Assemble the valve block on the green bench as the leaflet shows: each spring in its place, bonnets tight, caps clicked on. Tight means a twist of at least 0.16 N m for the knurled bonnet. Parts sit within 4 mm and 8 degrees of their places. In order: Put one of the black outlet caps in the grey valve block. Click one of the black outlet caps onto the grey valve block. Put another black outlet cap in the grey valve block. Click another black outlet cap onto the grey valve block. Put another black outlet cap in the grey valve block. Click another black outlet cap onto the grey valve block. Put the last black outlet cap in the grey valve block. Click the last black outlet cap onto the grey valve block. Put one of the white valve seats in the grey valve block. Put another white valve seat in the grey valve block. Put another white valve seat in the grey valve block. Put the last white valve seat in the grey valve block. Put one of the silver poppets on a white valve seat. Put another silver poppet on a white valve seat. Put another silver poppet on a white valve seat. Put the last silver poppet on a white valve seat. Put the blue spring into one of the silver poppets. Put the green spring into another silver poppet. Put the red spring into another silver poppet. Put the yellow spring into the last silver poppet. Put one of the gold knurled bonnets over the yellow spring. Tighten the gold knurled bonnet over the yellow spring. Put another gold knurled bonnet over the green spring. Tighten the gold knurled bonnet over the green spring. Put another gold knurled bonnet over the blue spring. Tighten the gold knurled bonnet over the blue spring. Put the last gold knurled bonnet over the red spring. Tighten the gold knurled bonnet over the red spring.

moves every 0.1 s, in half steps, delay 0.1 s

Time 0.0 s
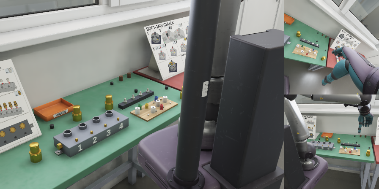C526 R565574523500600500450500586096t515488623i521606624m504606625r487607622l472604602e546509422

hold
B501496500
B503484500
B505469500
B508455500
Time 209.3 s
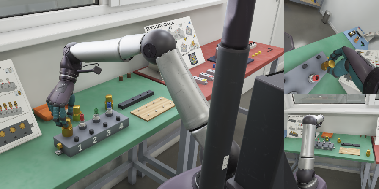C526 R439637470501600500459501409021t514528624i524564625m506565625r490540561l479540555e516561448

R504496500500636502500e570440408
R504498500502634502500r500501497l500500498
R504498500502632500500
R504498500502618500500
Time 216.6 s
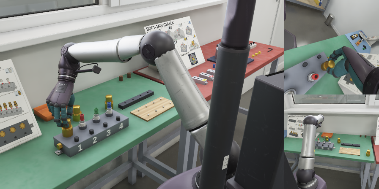C526 R439637470500600500466500406021t514528624i524563625m507565625r490540561l479539555e515562450

R502498500502636500500
R504498500502634502500r500501498l500501498
R504498500502632502500
R504498500502622502500
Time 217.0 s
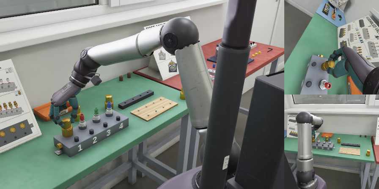C526 R439637470501600500409501460021t514528624i524563625m506565625r490541558l479540553e528551437

R504498500502608500500r499501499l500501499e522482418
R504498500502596500500
R504498500502590500500
R502498500502588500500r500502499
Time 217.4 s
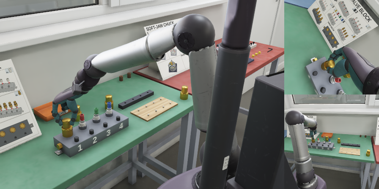C526 R439637470501600499403501526021t514529624i524565625m506566625r490542556l478541551e533547423

R502498500502586500500
R502500500502592498500e444526398
R502498500502606498500
R502496500504620498500
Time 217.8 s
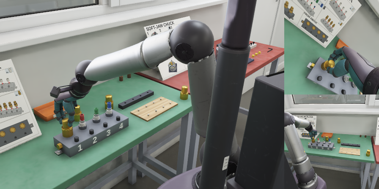C526 R439637470500600498429501570021t515529624i524565625m506565625r490543556l478541551e529549410

R504496500504630498500
R504496500504634500500
R504498500502636500500
R502498500502636500500
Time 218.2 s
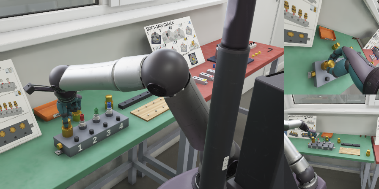C526 R439637470500600499494501600021t516529624i524565625m506565625r490543556l478541551e512561391

R504498500500636498500
R504498500498634498500
R504498500498634498500
R504498500498622500500
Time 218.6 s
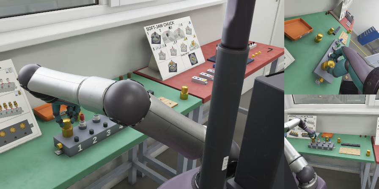C526 R439637470499600501568500573021t516528624i524565625m506565625r490543556l478541551e493578393

R504498500498582498500
Re478528542
R504498500496512500500
hold
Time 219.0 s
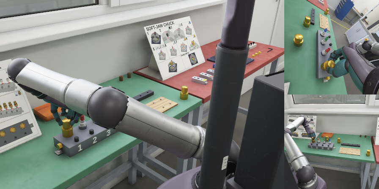C526 R439637470501600501596499527021t515528625i524564625m506564625r490543556l478541551e483587406

Rt500513497l500501500
Rt500511497m500497499
R504498500498490500500t500505499i500497500m500498500
R504498498498474500500t501500500i500501500m500501500l500499500
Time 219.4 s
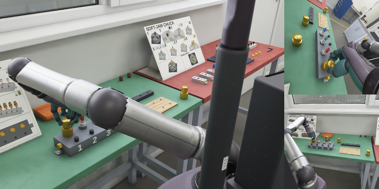C526 R439637470500600500597500526021t515528625i524564625m506564625r490543556l478542551e483588406

R504498498500442502500t500498500i500503500m500503500
R504498500500410502500t500496500i500505500m500505500
R502498500500384500500i500504500
R502498500500372500500m500502500e586422422
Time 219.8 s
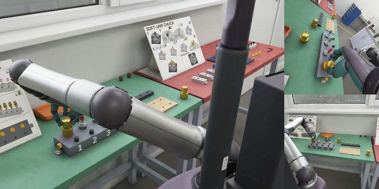C526 R439637470500600500586500551028t516524625i524567625m506567625r490543556l478541551e487583399

R502498498500368500500i500501500r500498504l501499504
R502498498500368500500i500501500m500501500l501499503
R502498498502368500500r500498507l500500504
R502500498502368500500r500499504l501499504
